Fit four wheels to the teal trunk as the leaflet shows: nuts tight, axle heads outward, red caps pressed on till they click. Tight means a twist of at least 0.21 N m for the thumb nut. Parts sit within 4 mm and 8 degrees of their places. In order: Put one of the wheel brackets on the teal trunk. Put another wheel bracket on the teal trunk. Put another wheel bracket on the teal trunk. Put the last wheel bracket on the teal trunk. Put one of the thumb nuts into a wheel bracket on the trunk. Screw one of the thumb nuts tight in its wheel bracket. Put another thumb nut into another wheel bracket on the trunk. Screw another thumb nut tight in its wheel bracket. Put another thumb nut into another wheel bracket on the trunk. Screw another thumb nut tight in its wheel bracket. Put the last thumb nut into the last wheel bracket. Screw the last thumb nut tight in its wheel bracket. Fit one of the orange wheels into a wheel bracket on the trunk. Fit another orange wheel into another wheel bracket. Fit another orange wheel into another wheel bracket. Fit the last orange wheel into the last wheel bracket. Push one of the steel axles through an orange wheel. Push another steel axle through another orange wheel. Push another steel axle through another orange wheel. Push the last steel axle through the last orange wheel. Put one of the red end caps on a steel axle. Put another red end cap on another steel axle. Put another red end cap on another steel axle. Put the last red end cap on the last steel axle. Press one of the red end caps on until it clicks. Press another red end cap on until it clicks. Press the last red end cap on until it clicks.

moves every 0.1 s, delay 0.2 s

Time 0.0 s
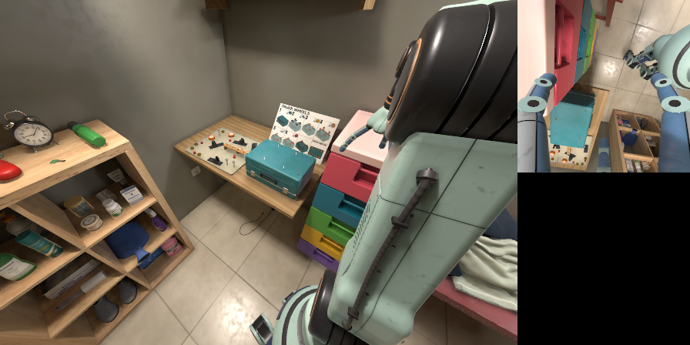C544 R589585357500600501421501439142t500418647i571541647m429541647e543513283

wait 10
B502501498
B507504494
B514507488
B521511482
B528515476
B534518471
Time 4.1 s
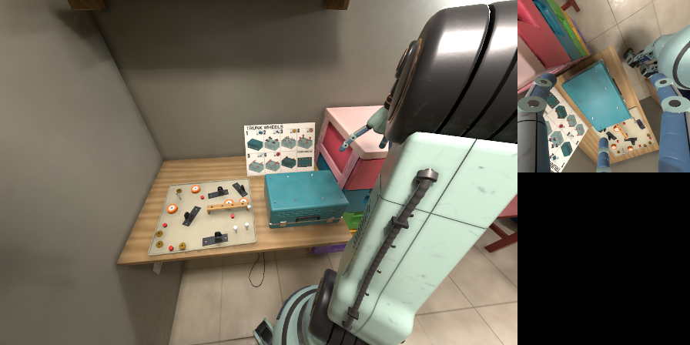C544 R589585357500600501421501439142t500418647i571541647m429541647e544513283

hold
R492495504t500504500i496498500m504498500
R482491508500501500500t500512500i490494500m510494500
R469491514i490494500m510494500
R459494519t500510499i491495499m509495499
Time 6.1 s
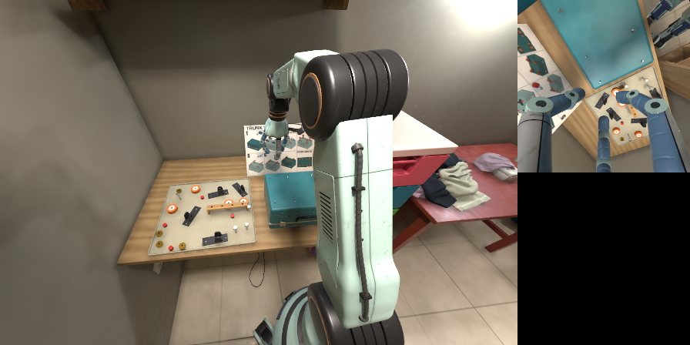C544 R517608389501600500422500437049t500461647i525515647m475515647e529523306

R467540515t500504499i493496498m507496498
R469542515501501501500t500513494i480489490m520489490
R470543514t500504499i495497498m505497498
R472543513t500512496i489493494m511493494
R473545513t500495503i508504504m492504504
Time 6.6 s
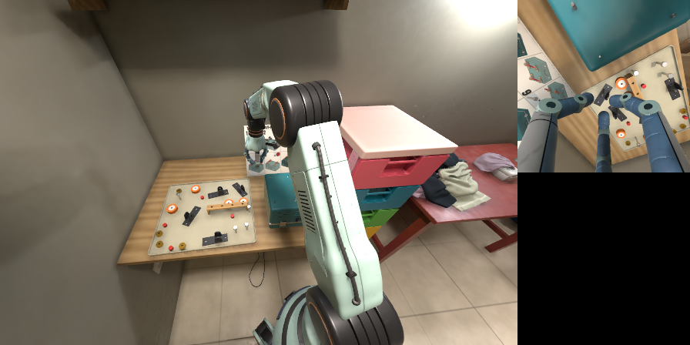C544 R496631398500600499421500438016t500478644i511507643m489507643e520536320

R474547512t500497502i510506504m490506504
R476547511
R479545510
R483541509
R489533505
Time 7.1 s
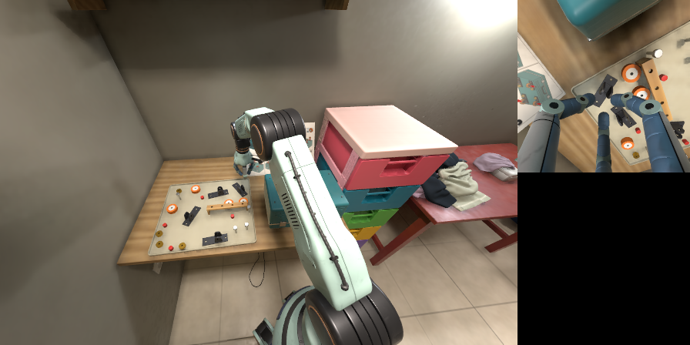C544 R481656404500600499421500438028t500477646i518511646m481511646e510553332

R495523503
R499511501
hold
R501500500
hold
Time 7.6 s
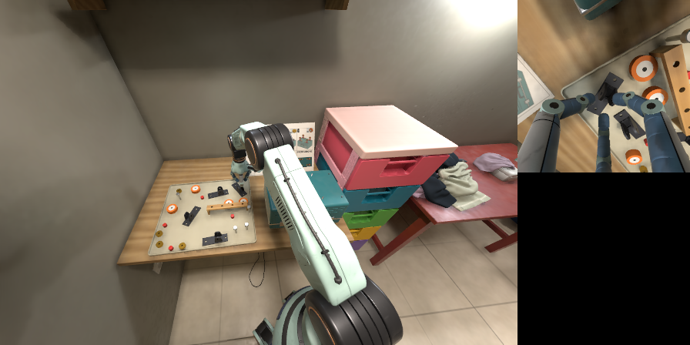C544 R477670406500600500421500438030t500477646i520512646m480512646e506565337

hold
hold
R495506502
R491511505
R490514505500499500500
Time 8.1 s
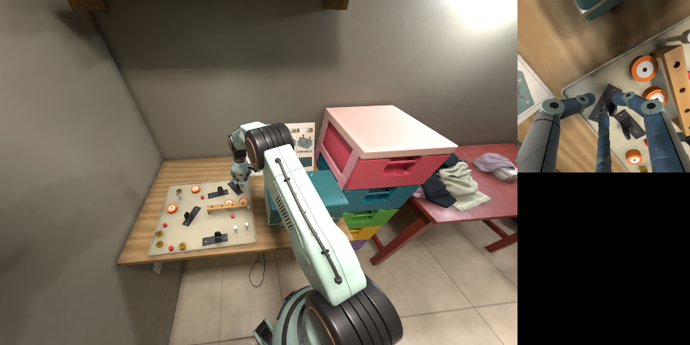C544 R477670407500600500421500438030t500477646i520512646m480512646e506565337

R491514504
R495513502500499500500
R498512501
R499511500500500500500
R500510500
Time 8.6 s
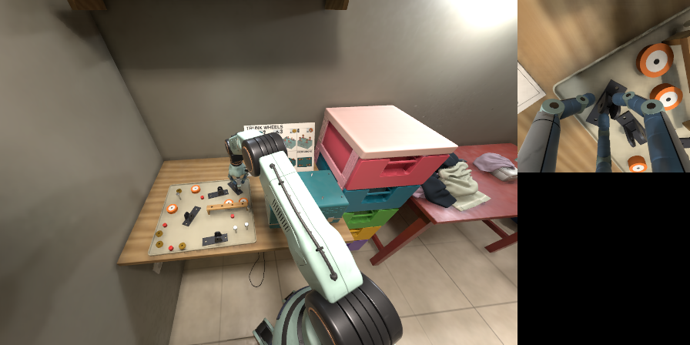C544 R472677409500600500422500437030t500477646i520512646m480512646e504573339

hold
R500501500
R500500500
hold
R500498500
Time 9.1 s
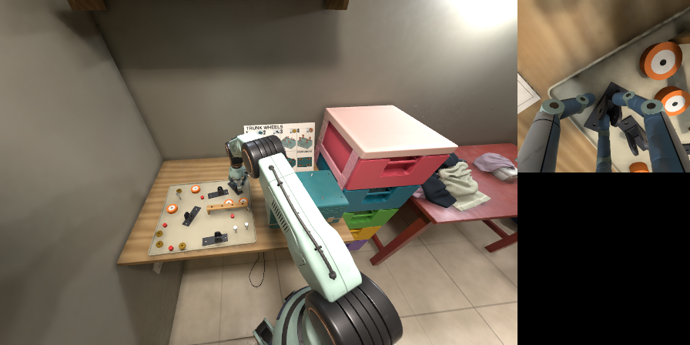C544 R472680409500600500422500437030t500477646i520512646m480512646e503575340

R500489500
R500479500
R498472501
R495472502500499500500
R494487503500498500500
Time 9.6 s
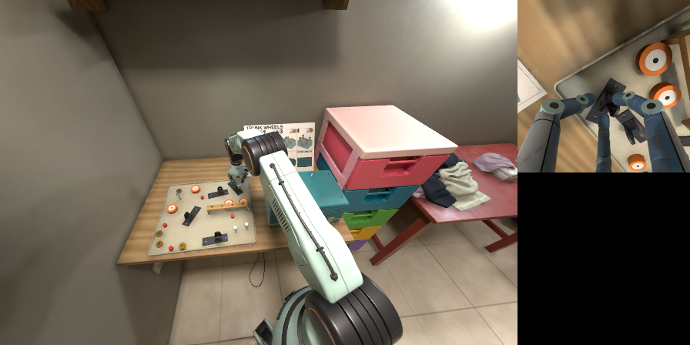C544 R472674409500600500422500437030t500477646i520512646m480512646e504572339

R494502503
hold
R499502501
hold
hold
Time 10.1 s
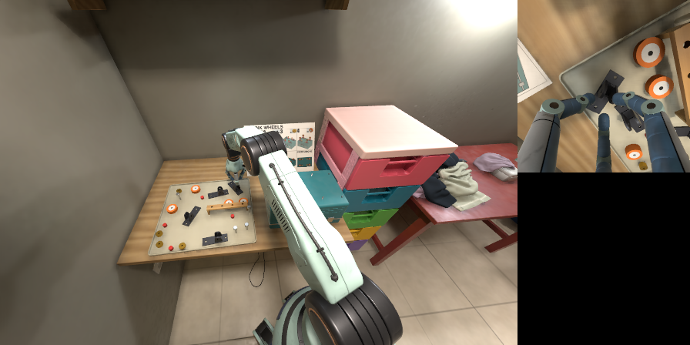C544 R470670410500600500423500436030t500477646i520512646m480512646e503571338

hold
R501508500
R502516499
R502518500
R501515500
R500514500
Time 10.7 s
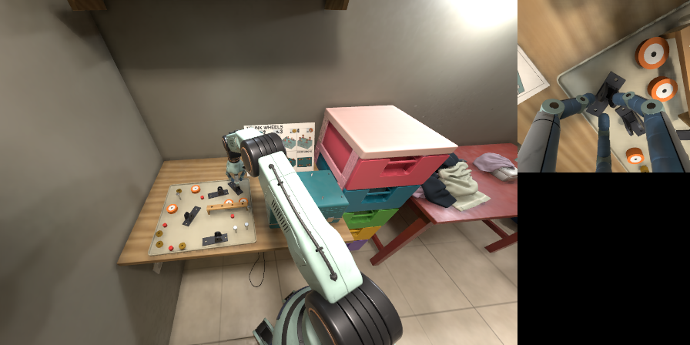C544 R470673410500600500423500436030t500477646i520512646m480512646e503573339

R500512500
R500507500
hold
hold
Rt500504500i496498500m504497500
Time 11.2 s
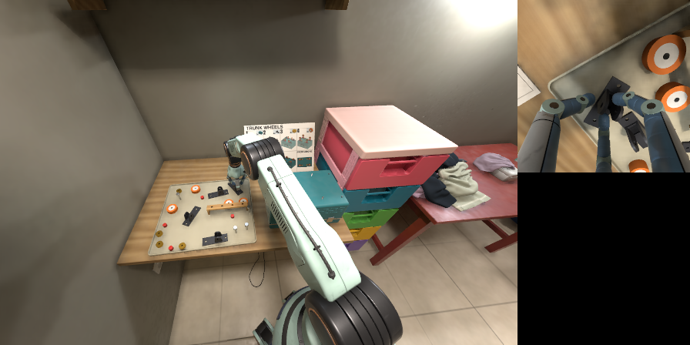C544 R470680410500600500423500436030t500477646i520512646m480512646e502577340

hold
Ri496498500
Rt500504500i496497500m504498500
Rt500504500i496497500m504498500
Rm504498500
Rt500504500i496498500m504498500
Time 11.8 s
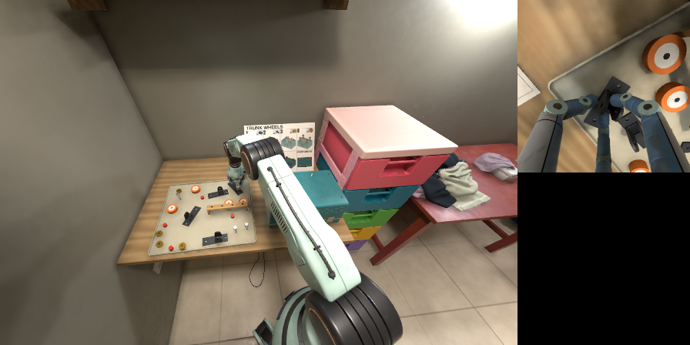C544 R470680410500600500423500436022t500481646i516510646m484509646e502577340

Rt500504500i496498500m504497500
Rt500504500i496498500m504497500
Rt500504500i496497500m504497500
Rt500499500i495497500m501500500
hold
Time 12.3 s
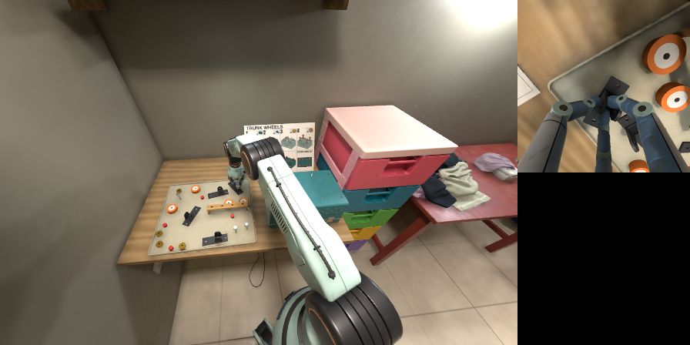C544 R470680410500600500423500436010t500487646i511507647m489507647e502577340

R500501500i494496499
Rt500504499i495497497m505496498
Rt500511496i489493492m512492493
Rt500516493i484490487m518489488
R500498500t500515492i483489487m518489487
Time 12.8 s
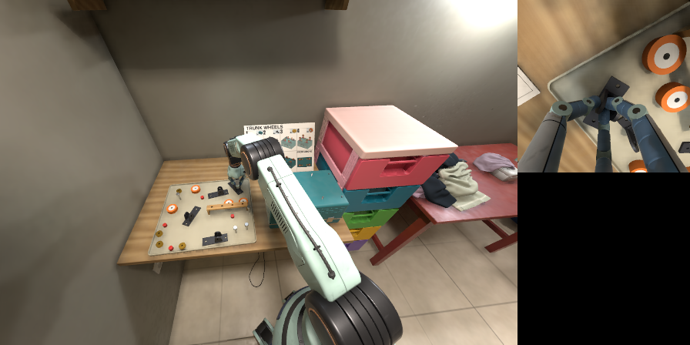C544 R470680410500600500423500436005t500486647i506504647m491506647e502577340

R500489500t500515492
R501479500500501500500
R503468499500507499500
R507461498499514499500
R515456497499524500500
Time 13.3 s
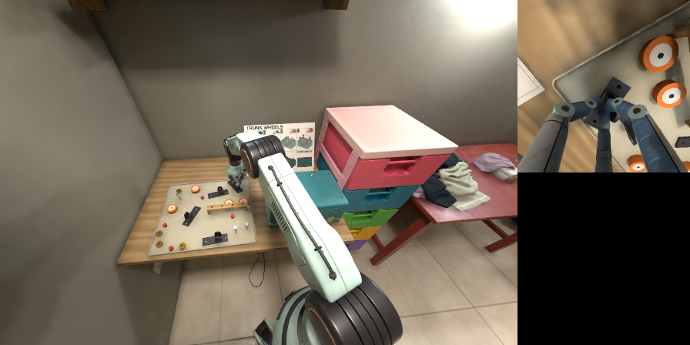C544 R470677410500600500423500436001t500489646i505504646m493504646e503574339

R522454495498535499500
R528455493498543499500
R532459493498547498500
R535464492497548498500
R537470492497549498500
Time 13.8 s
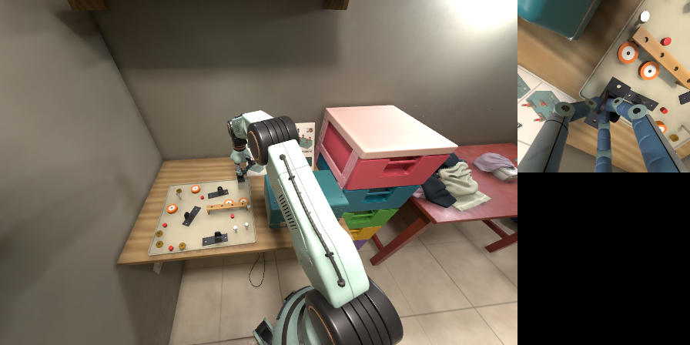C544 R480652408500600498401500485001t500489646i505504646m494504646e510557334

R538474491498550497500
R539477490498550496500
R541480490498549496500
R543483490498547496500
R544488490498538497500
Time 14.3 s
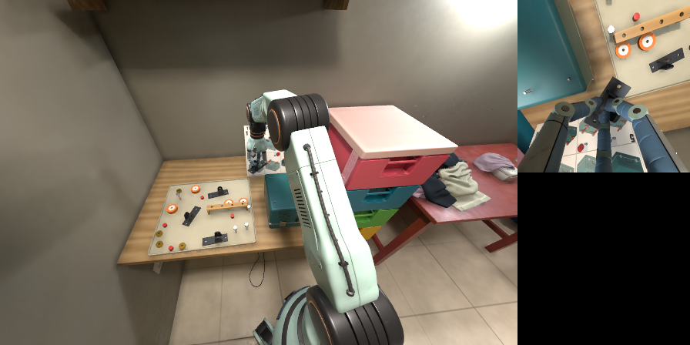C544 R501635403501600494431505572001t500489646i505504646m494504646e520543327

R543494490499528497500
R528505493499515498500
R512513497
R503511499
hold
